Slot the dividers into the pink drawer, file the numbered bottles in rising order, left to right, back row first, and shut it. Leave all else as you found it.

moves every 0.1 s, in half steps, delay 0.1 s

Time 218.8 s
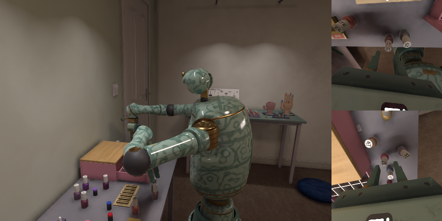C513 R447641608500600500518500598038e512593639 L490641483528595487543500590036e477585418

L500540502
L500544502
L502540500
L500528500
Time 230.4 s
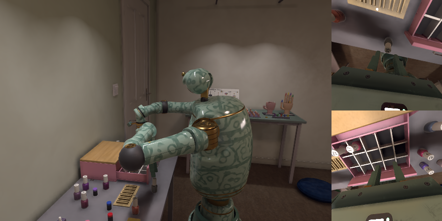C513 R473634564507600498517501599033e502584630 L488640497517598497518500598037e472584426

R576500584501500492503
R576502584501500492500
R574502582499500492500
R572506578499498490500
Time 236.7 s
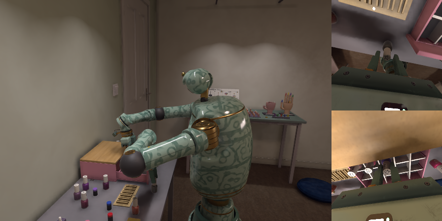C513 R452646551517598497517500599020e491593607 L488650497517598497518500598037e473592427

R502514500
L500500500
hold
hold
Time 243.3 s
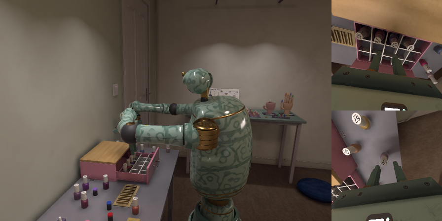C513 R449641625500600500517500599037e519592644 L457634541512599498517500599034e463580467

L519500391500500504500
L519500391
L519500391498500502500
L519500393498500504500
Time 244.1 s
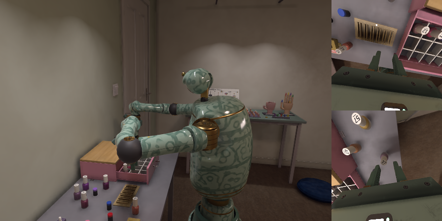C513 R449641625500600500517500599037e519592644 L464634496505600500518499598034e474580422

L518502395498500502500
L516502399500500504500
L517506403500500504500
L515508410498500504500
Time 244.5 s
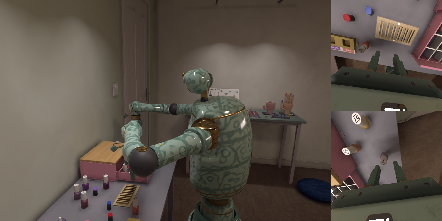C513 R449641625500600500517500599037e519592644 L467634475502600500517499598037e490580403

L514514418
L512518428500500502500
L509522455500500502500
L503522477
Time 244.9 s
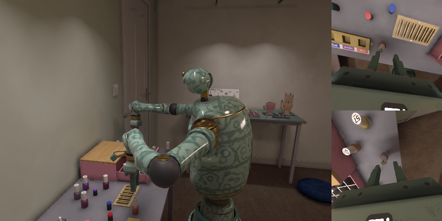C513 R449641625500600500517500599037e519592644 L469638459500600501517499598037e504581394

L501516494
hold
hold
hold
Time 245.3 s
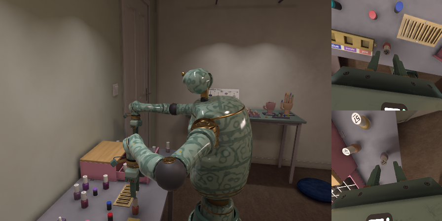C513 R449641625500600500517500599037e519592644 L469640457500600500517500598037e505581393

hold
L500512500
L500524500
L500538500
L502544500
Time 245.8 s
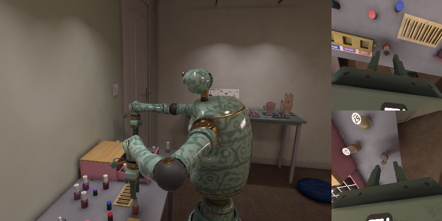C513 R449641625500600500517500599037e519592644 L469644457500600500517500598037e504583394

L502538500
L500526498
L500514498
hold
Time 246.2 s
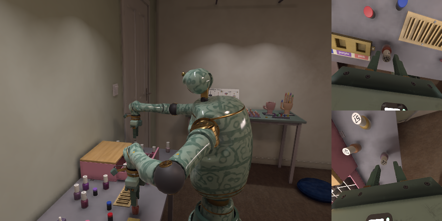C513 R449641625500600500517500599037e519592644 L469651457500600500517500598037e504585394

hold
hold
L500500500500500500463
hold
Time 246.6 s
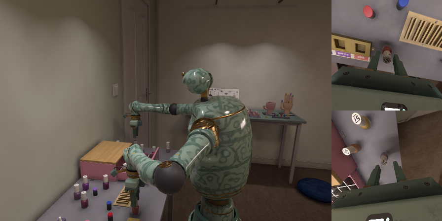C513 R449641625500600500517500599037e519592644 L469652457500600500517500598020e504585394

hold
hold
L502490500
L502474500
L500452502
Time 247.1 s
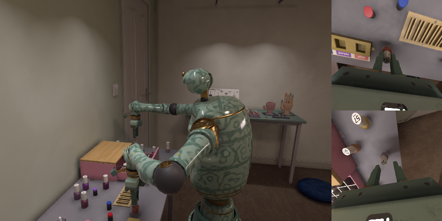C513 R449641625500600500517500599037e519592644 L469649457500600500518500598019e504584394

L500428502
L499412512
L498406530
L492412553
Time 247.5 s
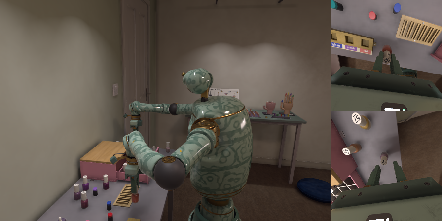C513 R449641625500600500517500599037e519592644 L469633460500600500517500598019e502580395

L489426578e422468552
L489448596
L488466602
L486482606
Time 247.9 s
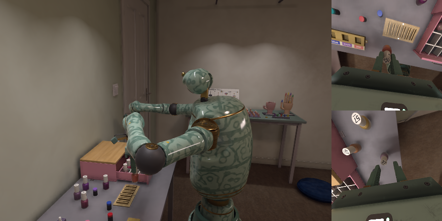C513 R449641625500600500517500599037e518592644 L467621478500600499518501598019e485574408

L487492610
L487496610
L487498612
L487500610
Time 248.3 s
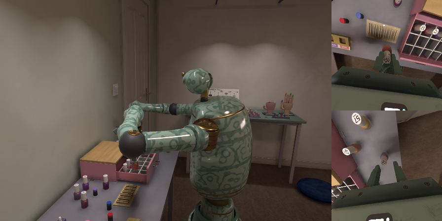C513 R449641625500600500517500599037e518592644 L464619501501600499517501598019e470571429

L487500610
L487500608
L487500610
L487500610502500502500
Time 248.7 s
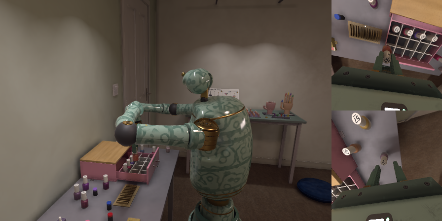C513 R449641625500600500517500599037e518592644 L462620524501600499518501598019e464570452

L487500610
L485500611
L485500611
L485500611
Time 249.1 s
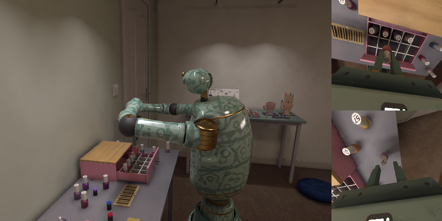C513 R449641625500600500517500599037e518592644 L459620547501600499518501598019e464570475

L487500610
L486506606
L488520598
L489538580
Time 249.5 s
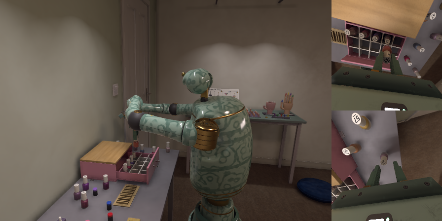C513 R449641625500600500517500599037e518592644 L457621569501600499518501598019e472572499

L492554553
L493556529
L495546511
L498530500
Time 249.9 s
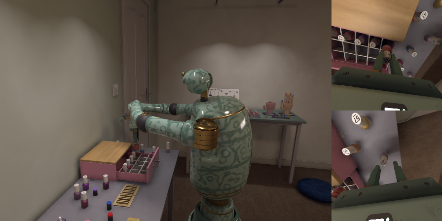C513 R449641625500600500517500599037e518592644 L456632577500600500518500598019e477579508

L500514498
hold
hold
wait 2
L502514500
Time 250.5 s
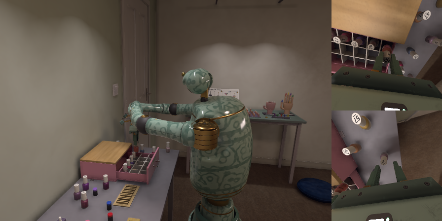C513 R449641625500600500517500599037e519592644 L456634577500600500518500598019e477580508

L504530502
L504546502
L502552502
L502546500
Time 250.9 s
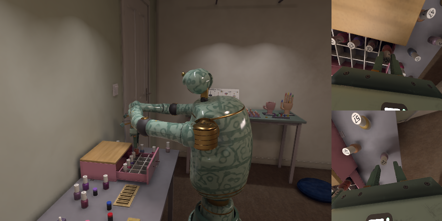C513 R449641625500600500517500599037e518592644 L456641577500600500518500598019e478585508

L502534500
L502522500
L502514500
hold
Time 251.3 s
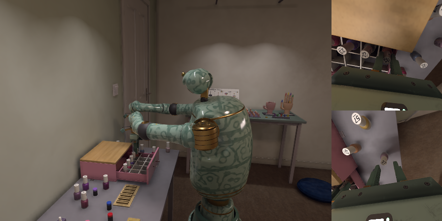C513 R449641625500600500517500599037e519592644 L456647578500600500517500598019e478588508

L500506498
hold
hold
L500504500500500500511
hold
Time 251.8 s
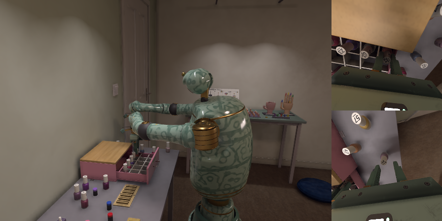C513 R449641625500600500517500599037e519592644 L456648578500600500518500598024e478588509

L500502500
hold
L502494498
L502492498
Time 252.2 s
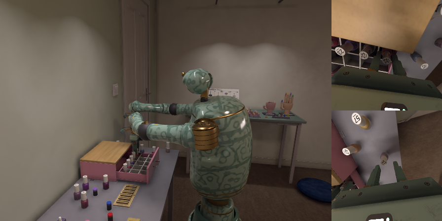C513 R449641625500600500517500599037e518592644 L456648578500600500518500598030e478588508

L500478500
L500462498
L495446489500500502500
L483440474e479460472
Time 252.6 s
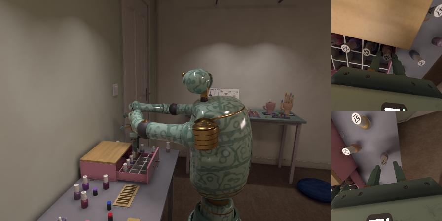C513 R449641626500600500517500599037e519592644 L456641577500600500518500598030e477585507

L463448446500500504500
L446462422500500504503
L437476407500500504500
L434486403501500506500
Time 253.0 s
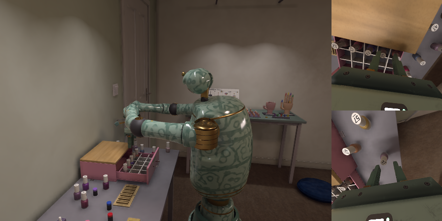C513 R449641625500600500517500599037e519592644 L445632563497600501518500598033e469580492

L436494405501500506500
L434498403501500506500
L434500405500500504500
L432500403499500506500
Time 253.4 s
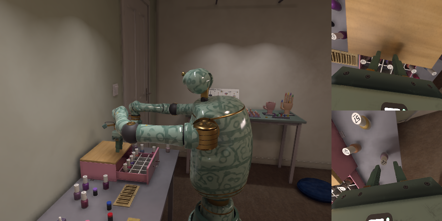C513 R449641625500600500517500599037e519592644 L431632543492600502518499598033e464581475

L434498403499500506500
L434498403501500506503
L436500405501500506500e499502438
L437504409501500506500
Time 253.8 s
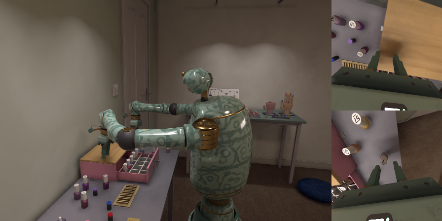C513 R449641625500600500517500599037e519592644 L417632523488599502518500598036e463582460

L439506415501500506500
L444510418501500506500
L451518427501500506500
L458528438
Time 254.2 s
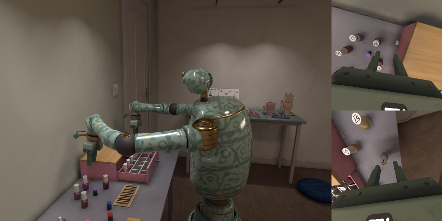C513 R449641625500600500517500599037e519592644 L404634506484599503518500598036e464585452

L473532461
L488530481
L498518496
L502506500500500502500
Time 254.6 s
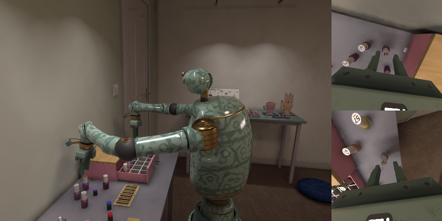C513 R449641625500600500517500599037e519592644 L400640501484599503518500598036e464588451

hold
hold
L500498500
hold
hold
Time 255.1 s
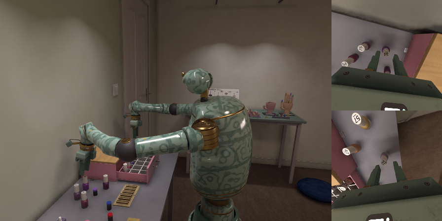C513 R449641625500600500517500599037e518592644 L400640500483599503518500598036e464588450

hold
L502510500
L502526498
L502540498
L500544498
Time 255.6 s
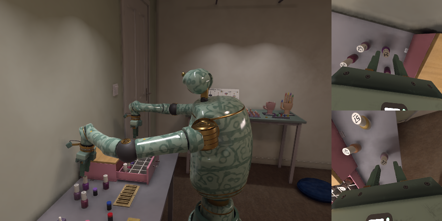C513 R449641625500600500517500599037e518592644 L401644500483599503518500598036e465591451

L502538500
L502526500
L502514500
L500504500
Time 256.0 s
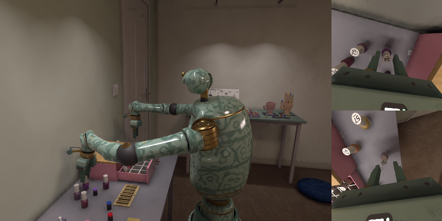C513 R449641625500600500517500599037e519592644 L401651500483599503518500598036e465594451

hold
hold
L502498500500500500463
hold
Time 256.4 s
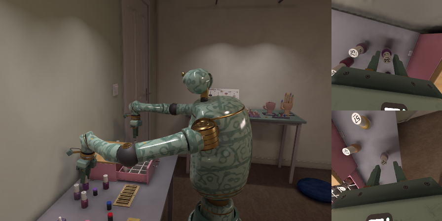C513 R449641625500600500517500599037e519592644 L401652500483599503518500598020e465594451

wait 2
L500496500
L500482500
L502464500
L502438500e495464493
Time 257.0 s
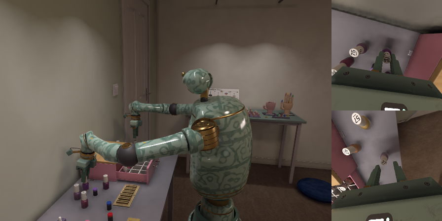C513 R449641625500600500517500599037e519592644 L400649500483599503518500598019e465592451

L504420500
L513404505
L525402509
L545406519
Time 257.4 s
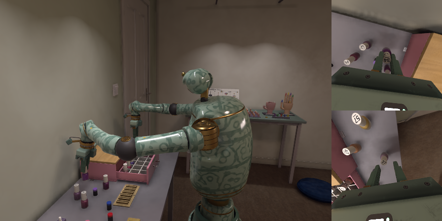C513 R449641625500600500517500599037e518592644 L402632501483598504518500598019e464583448

L564418527
L583438534
L593458537
L599476541
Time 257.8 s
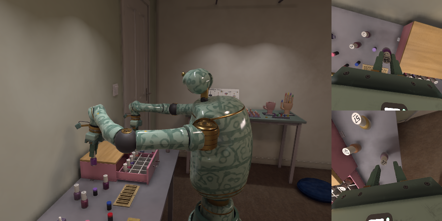C513 R449641625500600500517500599037e518592644 L416617507482598503518500598019e465575444

L601488540
L602500542
L599508541
L591514539
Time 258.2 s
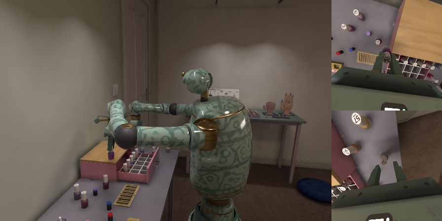C513 R449641625500600500517500599037e518592644 L437615515482598503518500598019e465571444

L587524536
L576536531
L566546526500500500500
L547554521
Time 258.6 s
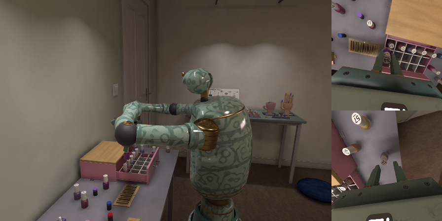C513 R449641625500600500517500599037e518592644 L453621522483598503518500598019e464571448

L532558512
L517550506
L508534501
L502516500
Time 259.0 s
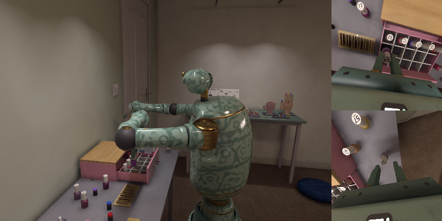C513 R449641625500600500517500599037e518592644 L459632524483598503518500598019e464578450

hold
L500500500
hold
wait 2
R499510492 L502514500
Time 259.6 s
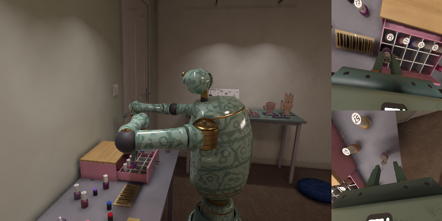C513 R449641625500600500517500599037e519592644 L459634524483598503518500598019e464579450

R496524486 L500530500
R495540489 L500546500
R497546494 L500554500
R500540496 L502546500
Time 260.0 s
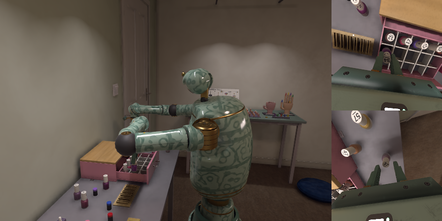C513 R448647624501600500517500599037e518596642 L459641524483598503518500598019e464585450

R500528498 L502532500
R502514500 L502520500
R502504500 L502514500
R500500500 L500506500
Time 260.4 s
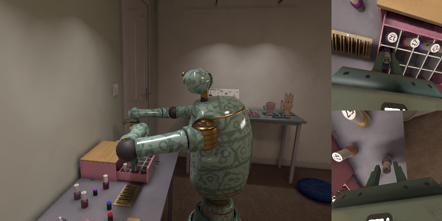C513 R448653623500600500516500599037e518598642 L459648524483598503518500598019e465589450

R500500500
hold
hold
R500498500500500500463 L500504498500500500511
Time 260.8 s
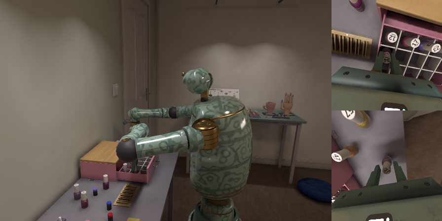C513 R448653623500600500517500599037e518598642 L459648524483598503518500598019e465589450

L500502498
hold
hold
R502498500 L500500500
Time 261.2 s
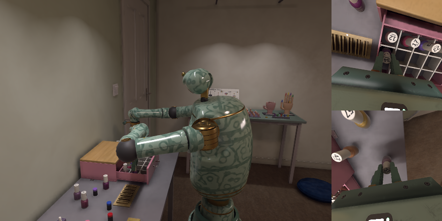C513 R448653623500600500517500599020e518598642 L459648524483599503518500598030e465589450

R502494500 L500492500
R502482500 L502478500
R500462500 L500464498
R502438500 L495454493
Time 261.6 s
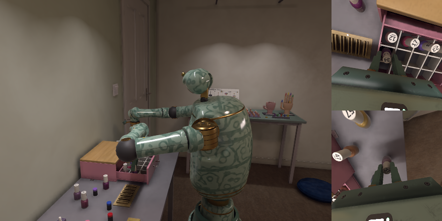C513 R448650623500600500517500599020e518596642 L459645524483598503518500598030e464586450

R503418496 L488450483500500498500
R504406485 L471456459500500496500
R507400471 L450468435499500494503
R510406448 L438478421499500494500
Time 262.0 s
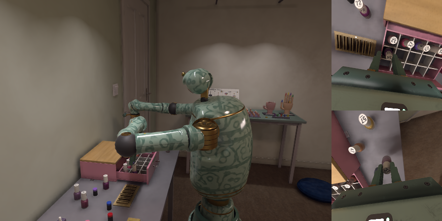C513 R448633622500600500517500599020e516587644 L454636519484599503518500598030e466581442

R514420428 L434488417497500492500
R516440412 L434494417497500492500
R518460401 L434498417499500494500
R519476393 L434498415499500494500
